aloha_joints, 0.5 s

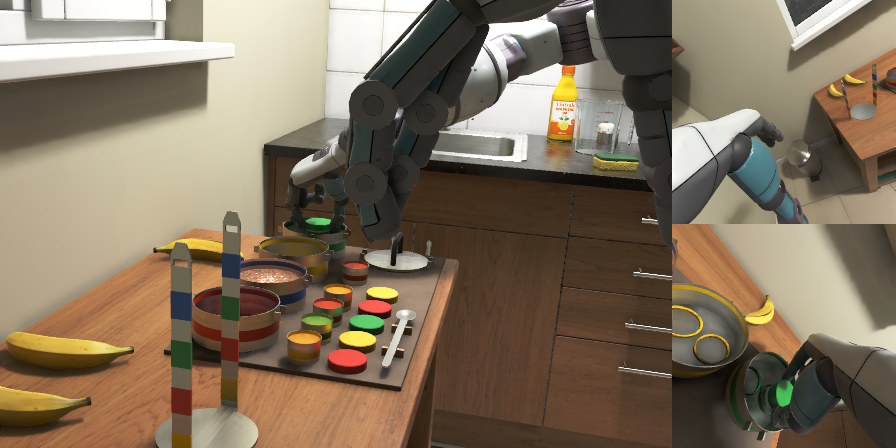R joints 128 73 -118 106 41 -58 56, 726 -534 67, -4 -33 -94, 99 -14 0, 27, tips 20 25 153, 23 89 155, 9 55 79. L joints 109 106 -59 130 88 -70 28, 502 499 363, 0 0 -100, -100 0 0, 119, tips 22 14 152, 30 -130 154, 6 -130 154. Torso joints 391. Base. Camera 564 862 447, 9 -96 -26, -99 -10 5
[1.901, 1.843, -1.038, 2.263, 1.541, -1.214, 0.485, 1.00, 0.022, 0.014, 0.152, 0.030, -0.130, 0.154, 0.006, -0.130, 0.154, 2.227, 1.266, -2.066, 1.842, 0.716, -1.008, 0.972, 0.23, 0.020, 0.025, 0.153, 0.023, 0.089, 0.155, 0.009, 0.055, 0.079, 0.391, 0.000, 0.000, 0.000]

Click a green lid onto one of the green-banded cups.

[1.899, 1.844, -1.040, 2.264, 1.540, -1.211, 0.485, 1.00, 0.022, 0.014, 0.152, 0.030, -0.130, 0.154, 0.006, -0.130, 0.154, 2.218, 1.255, -2.090, 1.833, 0.692, -0.987, 1.005, 0.10, 0.022, 0.043, 0.150, 0.024, 0.073, 0.152, 0.009, 0.056, 0.080, 0.392, 0.000, 0.000, 0.000]
